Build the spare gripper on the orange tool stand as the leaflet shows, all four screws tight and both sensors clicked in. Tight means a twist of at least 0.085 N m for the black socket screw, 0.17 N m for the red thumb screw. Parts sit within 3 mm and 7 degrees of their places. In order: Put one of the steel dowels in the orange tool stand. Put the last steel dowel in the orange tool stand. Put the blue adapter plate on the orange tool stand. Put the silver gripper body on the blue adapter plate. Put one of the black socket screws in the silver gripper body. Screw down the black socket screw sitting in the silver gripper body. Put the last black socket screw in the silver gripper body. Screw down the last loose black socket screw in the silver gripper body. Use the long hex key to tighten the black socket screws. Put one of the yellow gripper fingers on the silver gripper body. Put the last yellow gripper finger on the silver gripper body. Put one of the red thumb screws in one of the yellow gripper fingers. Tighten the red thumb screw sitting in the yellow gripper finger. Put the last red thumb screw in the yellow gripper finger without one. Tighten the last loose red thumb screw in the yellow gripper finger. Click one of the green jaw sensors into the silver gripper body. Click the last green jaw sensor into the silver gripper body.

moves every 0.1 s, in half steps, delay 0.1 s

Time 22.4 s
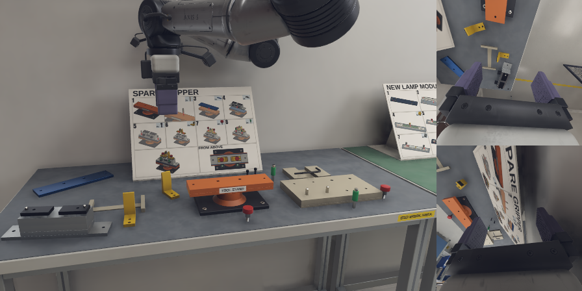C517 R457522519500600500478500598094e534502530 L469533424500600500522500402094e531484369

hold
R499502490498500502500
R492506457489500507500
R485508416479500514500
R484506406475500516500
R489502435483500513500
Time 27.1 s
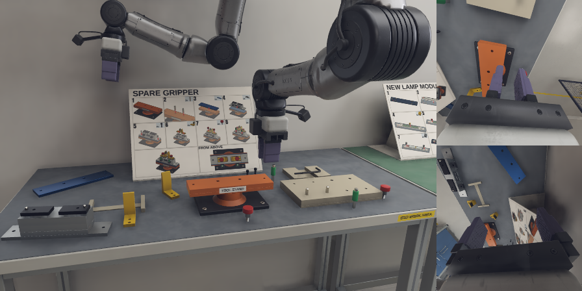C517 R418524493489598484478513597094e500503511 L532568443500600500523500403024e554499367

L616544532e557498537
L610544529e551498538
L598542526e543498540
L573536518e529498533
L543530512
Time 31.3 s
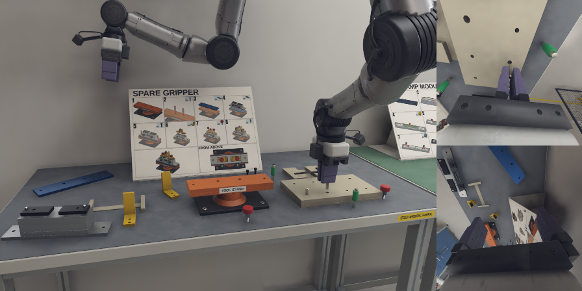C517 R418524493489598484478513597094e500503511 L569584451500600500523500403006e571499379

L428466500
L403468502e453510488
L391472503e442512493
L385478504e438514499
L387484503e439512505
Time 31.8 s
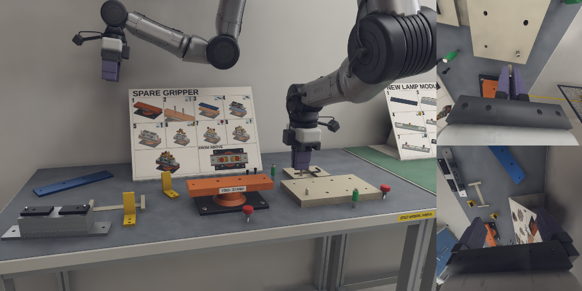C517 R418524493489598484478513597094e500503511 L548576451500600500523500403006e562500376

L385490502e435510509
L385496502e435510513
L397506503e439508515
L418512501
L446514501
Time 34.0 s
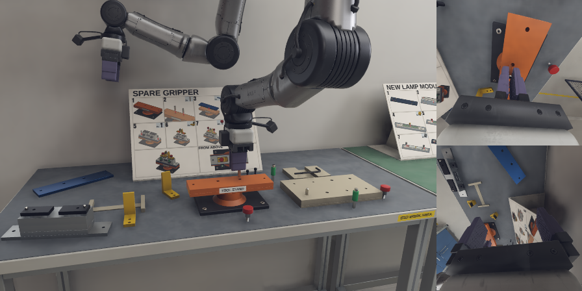C517 R418524493489598484478513597094e500503511 L511577452500600500523500403006e540503381

L501502494
L501504494
L502504494
L502506496
L500508498
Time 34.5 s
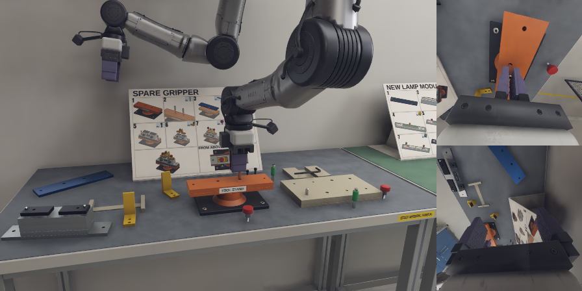C517 R418524493489598484478513597094e500503511 L511578450500600500523500403006e540503380

L500510500
L500514500
L500516500
L500512500
L500506500
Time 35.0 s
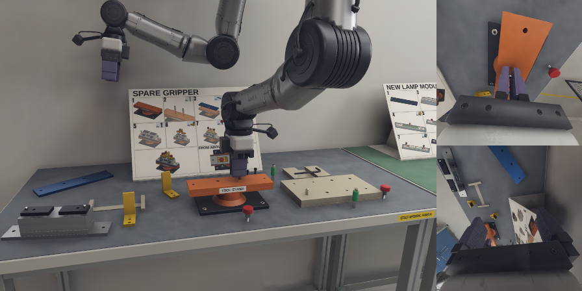C517 R418524493489598484478513597094e500503511 L511581450500600500523500403006e540503381

hold
hold
R512504501 L500504500500500500514
R526510504502500502500 L500504500500500500509
R548520506504500502500 L500498500
R567528510506502502500 L500490500
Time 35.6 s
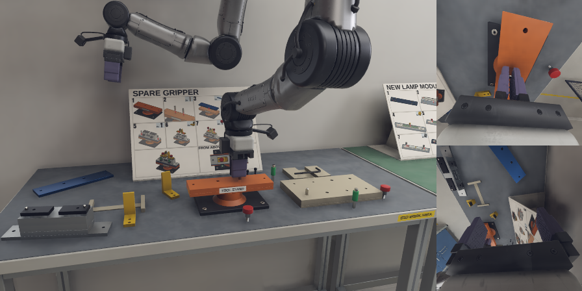C517 R421525493489598485478513597094e503504512 L511582450500600500523500403009e540503381

R593532512506502504500 L500474500
R609532513505500506500 L502466500
R619524516505500506500 L502470500e497498488
R621514516505500506500 L500478500
R619502516505502506500 L498488500
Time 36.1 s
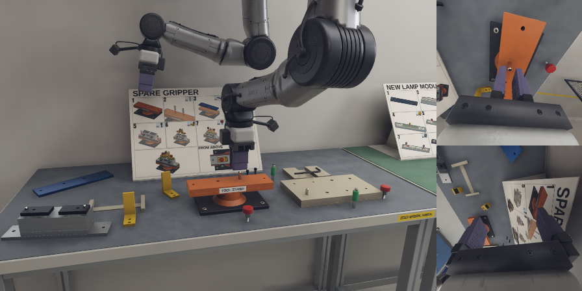C517 R446532497484598490478506597094e532503516 L511576450500600500523500403015e540503379

R615494516506502504500
R603488515506500504500
R583484511504500504500
R557486509e566460502
R536492505502500502500e540474497
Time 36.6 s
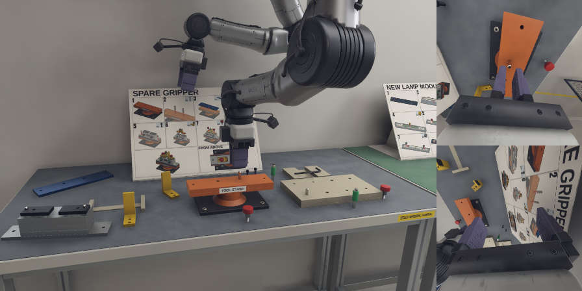C517 R474530501479598495478501598094e563491521 L511574450500600500523500403015e540503378

R516496501
hold
hold
hold
L502496500
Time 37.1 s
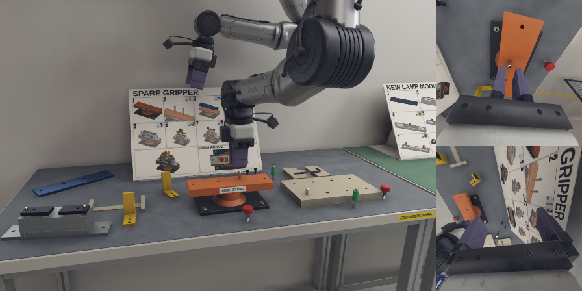C517 R479529501478597495478500598094e569487521 L511574450500600500523500403015e540503378

L508494499
L528498498
L550504496500500500508
L579514497
L599520494e553494488
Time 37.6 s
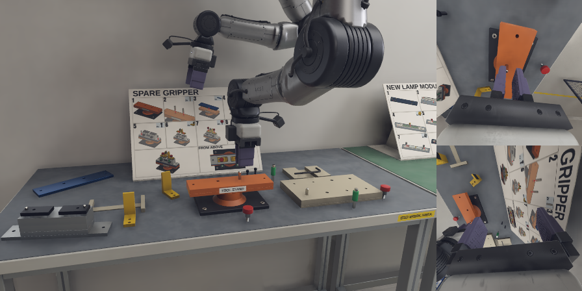C517 R479529501478597495478500598094e569488521 L517574450500600500523500403015e544503377

L613524495e557492491
L615528492e561490493
L607530493e556490499
L591528496e546492504
R500500500 L564526497
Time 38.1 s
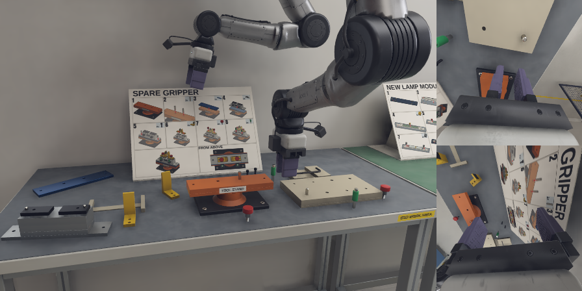C517 R479529501478597495478500598094e569487521 L545580449500600500523500403023e559501375

L540524497
L518516500
L504508498
hold
hold
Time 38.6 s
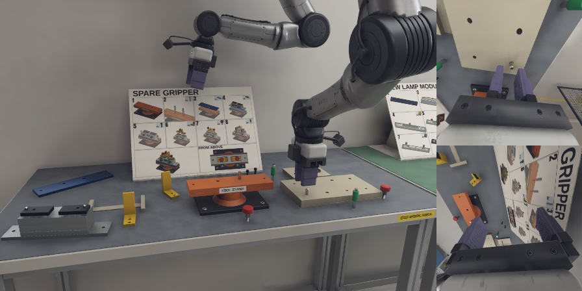C517 R479529501478597495478500598094e569487521 L555586448500600500523500403023e564500377

hold
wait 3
L500506500
L500512498
L500520496
L500526496
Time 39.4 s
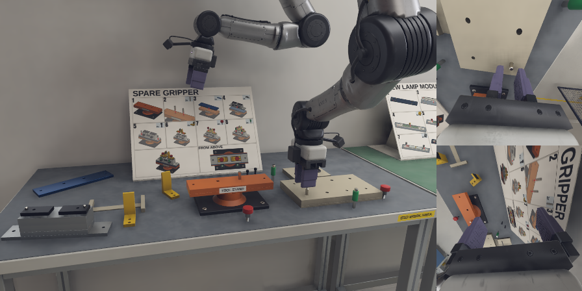C517 R479529501478597495478500598094e569487521 L555587448500600500523500403023e564500377

L498524498
L498518500
L500510500
L502504500
hold
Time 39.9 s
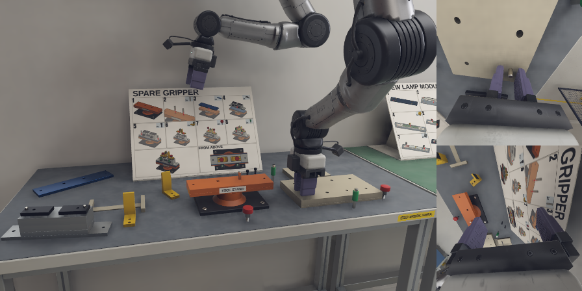C517 R479529501478597495478500598094e569487521 L555592447500600500523500403023e563501380

hold
L500500500500500500476
hold
hold
hold
hold
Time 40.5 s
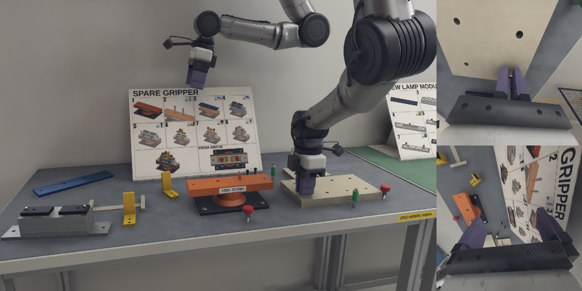C517 R479529501478597495478500598094e569487521 L555592447500600500523500403008e563501380

hold
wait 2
L500494500
L500486500
L500478500
L500474500e499498486
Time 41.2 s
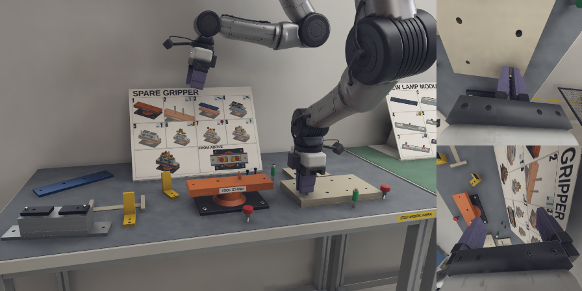C517 R479529501478597495478500598094e569487521 L555590447500600500523500403006e564500379

L500478500
L496484496
L485482483
L471478465
L448478445
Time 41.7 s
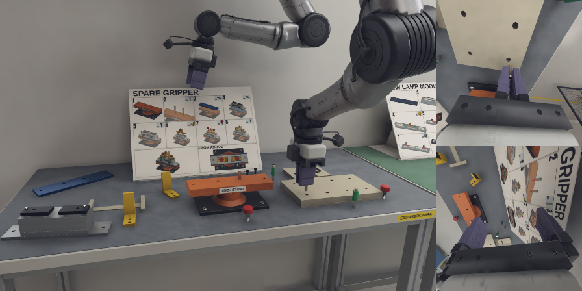C517 R479529501478597495478500598094e569487521 L553584445500600500523500403006e564500375

L429478434e463488437
L409480436e451490442
L396482451e445494457
L389482483e439502485
L387482511e433510512
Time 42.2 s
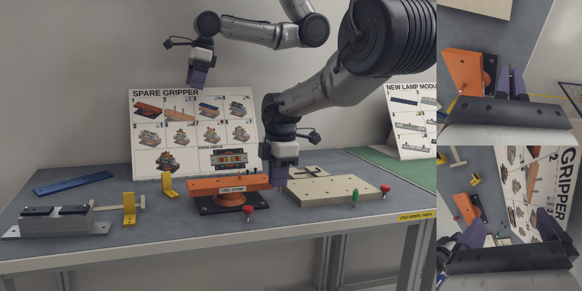C517 R479529501478597495478500598094e569487521 L531579430500600500523500403006e554497360

L386482539
L391484553
L405490560
L419498559
L444506545
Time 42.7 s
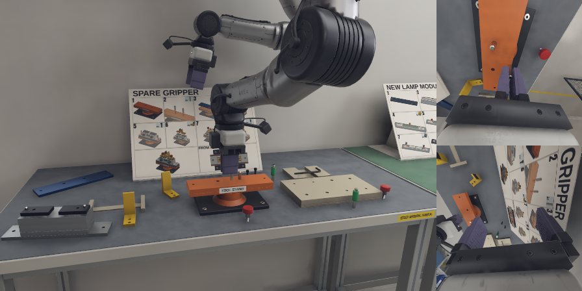C517 R479529501478597495478500598094e569487521 L502575442500600500523500403006e536501370

L466512527
L485512511
L496508504e490500505
hold
hold
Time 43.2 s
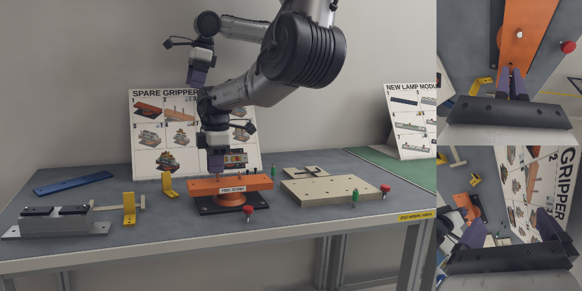C517 R479529501478597495478500598094e569487521 L496578447500600500523500403006e530502379

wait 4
L500502500
L500504500
L500506500
L500506500
L500508500
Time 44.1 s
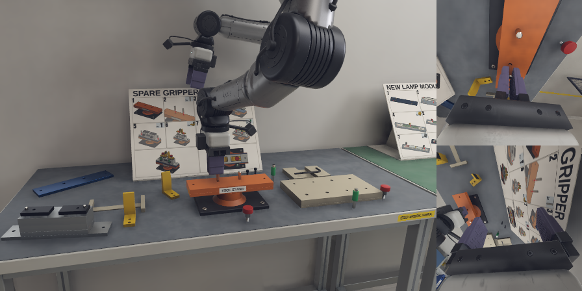C517 R479529501478597495478500598094e569487521 L496578447500600500523500403006e529502379

L500510500
L500514500
L500514500
L500510500
L500506500
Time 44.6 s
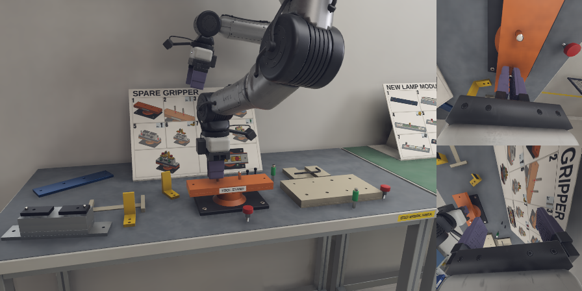C517 R479529501478597495478500598094e569487521 L496581447500600500523500403006e529503380

hold
hold
R500496500 L500504500500500500515
R500490500 L500504500500500500509
R500488500 L500500500
R500488500 L500492500
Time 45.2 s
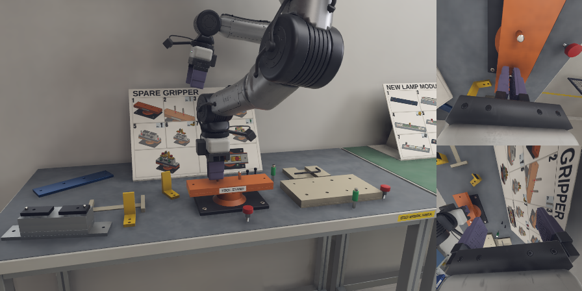C517 R479528501478597495478500598094e569487521 L496582447500600500523500403006e529503380

R500492500 L500472500
L500454498
L500436500
L500424500e496494476
L500424500e492494477
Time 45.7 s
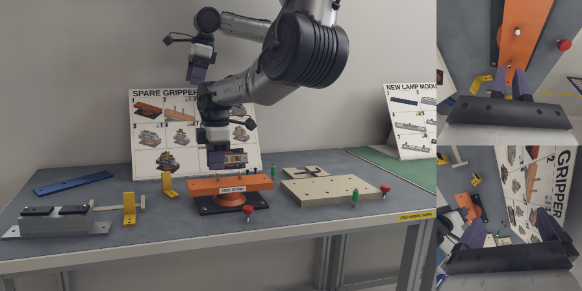C517 R479526501478597495478500598094e569487521 L496573447500600500523500403015e530502377

L500432500
L500452500
L500472500
L500488500
hold
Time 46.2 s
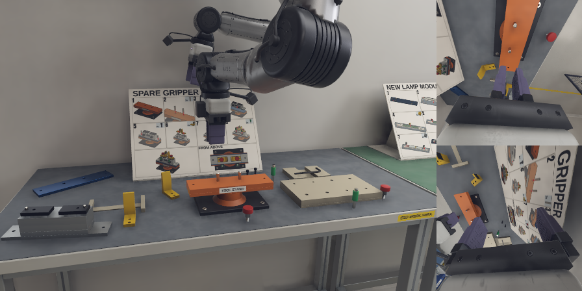C517 R479526501478597495478500598094e569487521 L496557447500600500523500403015e529501373

hold
L500500500
hold
B499500495
B498500487
B498500477
B498500467
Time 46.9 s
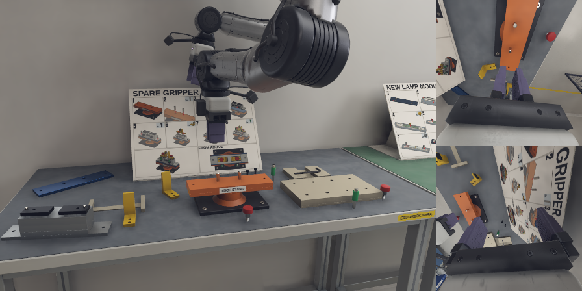C517 R480526502478597496480500598094e570487520 L496557448500600500522500402015e528501373

B497500459
B496500451
B495500443
B495499436
B494498431
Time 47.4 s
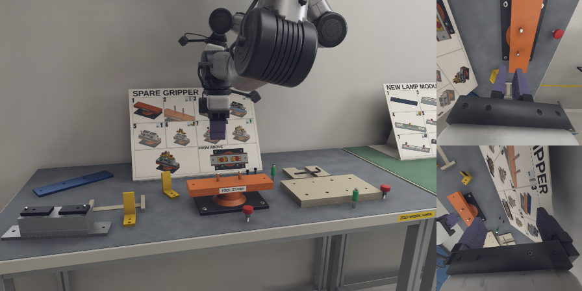C517 R490526512477597499496500600094e582487515 L497557455500600500505500400015e517501376

B494499426
B493499423
B493497419
B494496418
B494497417
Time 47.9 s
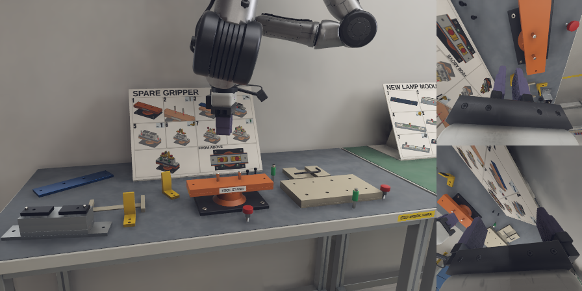C517 R511526524478597505524500597094e600487502 L502557468500600500478500403015e500501387

B494497418
B494496421
B494496425
B495496428
B496496433
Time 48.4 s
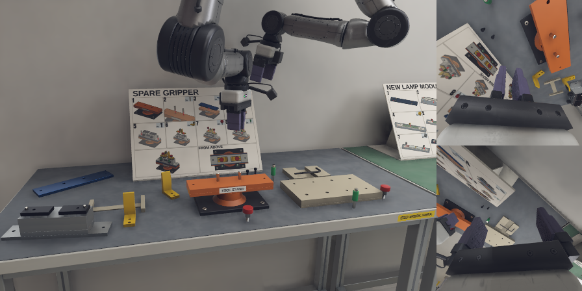C517 R537526532481597512552500586094e615487484 L512557480500600500450500413015e485501404

B497496440
B498497447
B498498454
B498498462
B499498472
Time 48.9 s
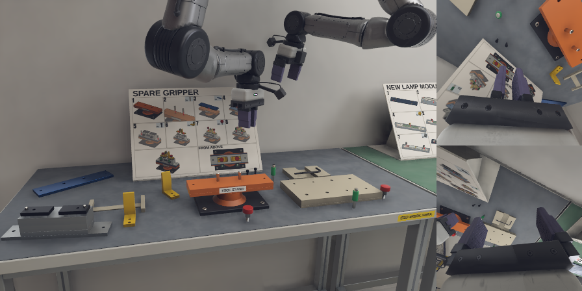C517 R555526533484597516569500572094e622487469 L520557488500600500432500426015e477501419

B499498482
B499499491
hold
hold
hold
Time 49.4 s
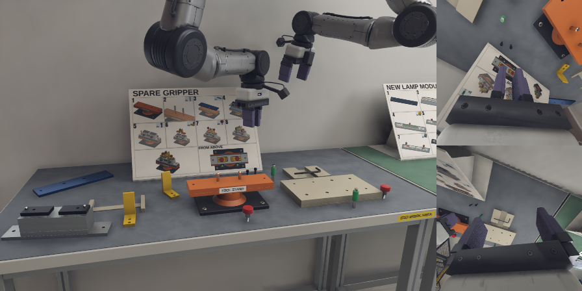C517 R561526532485597517573500568094e623487465 L523557490500600500428500431015e476501424

R500506500 L500506500
R500518500e500518500 L500518500e500518500
R500534500e500536500 L500534500e500536500
R500546500e500544500 L500548500e500546500
R500552500e502542500 L500552500e502542500
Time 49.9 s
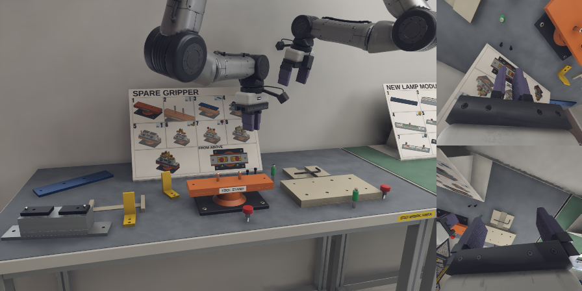C517 R561531532485597517573500568094e623491465 L523561490500600500428500431015e476505424

R500548500e502540500 L500546500e502542500
R500542500e500540500 L500542500e500542500
R500538500e500540498 L500540500e500540500
R500538500e500540500 L500538500e500540500
R500538500e500540500 L500538500e500540500
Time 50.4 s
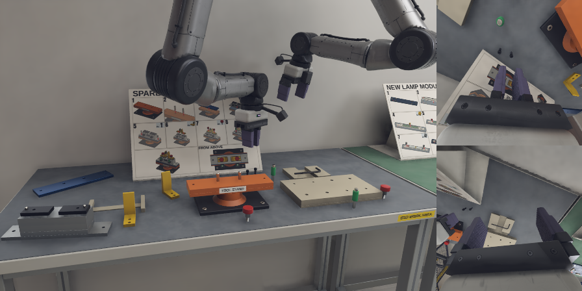C517 R561543532485597517573500568094e623502465 L522574490500600500428500431015e476516424

R500534500e500540500 L500534500e498540500
R500522500e500536500 L500522500e498534500
hold
R500500500
hold
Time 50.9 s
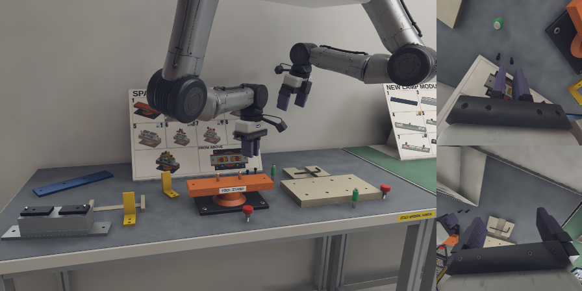C517 R561550532485597517573500568094e623511465 L523580490500600500428500431015e476525424

hold
hold
L498494500
L494488499500502500500
L474480498500510500500
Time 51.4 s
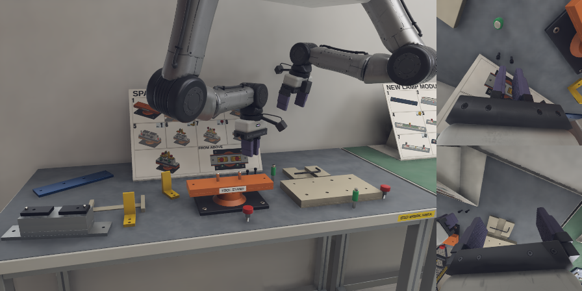C517 R561550532485597517573500568094e623511465 L522579490500600500428500431015e476525424

L448478494500518500540
L414480491500526500540
L393488489500536500540
L376494490500542500540e399448483
L372498489500542500540e399442481
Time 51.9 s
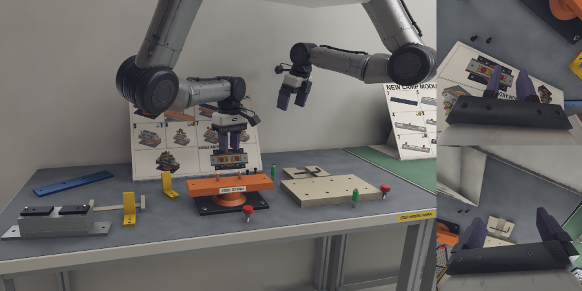C517 R561550532485597517573500568094e623511465 L503575488500600500413500450035e461519421

L373498487500542500532
L371500485498544500500
L371500487498544500500
L370500489500544500500
L373500487500542500500
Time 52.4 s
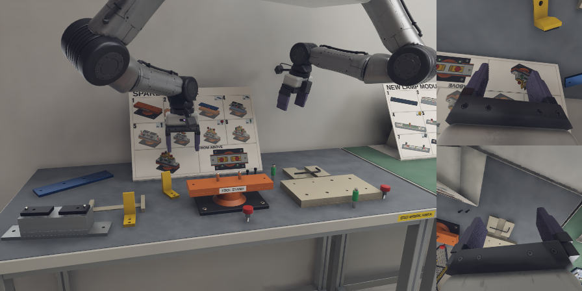C517 R561550532485597517573500568094e623511465 L468574485500600500401500488072e438503415

L371500487500542500500
L373500487500544500500
L373500487500544500500
L373500487500544500500e468454499
L373500487500544500500e471460506
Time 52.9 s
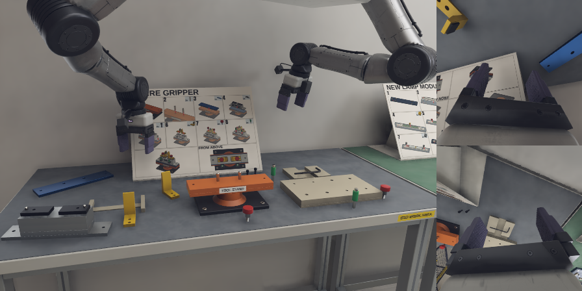C517 R561550532485597517573500568094e623511465 L433575481500600500404501528072e426489411

L372502489500542500500e479470510
L375508487500542500500
L381516488502542500500
L393528489502538502500
L420544491500528502500
